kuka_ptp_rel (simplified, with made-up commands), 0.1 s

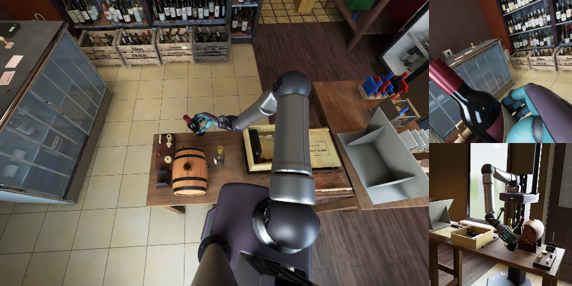R joints -8 79 18 88 -83 -49 77, 439 387 147, -51 69 -52, 77 63 9, 48, tips 15 16 125, 20 78 125, 3 79 125, -13 79 121, -27 74 109. Torso joints 926. Base. Camera 4 171 940, 42 11 -90, 25 -97 0

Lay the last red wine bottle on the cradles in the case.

PTP_REL {A1 -0.28, A2 -2.23, A3 -1.27, A4 0.76, A5 -1.28, A6 1.16, A7 -1.01}
GRIP(33.0)
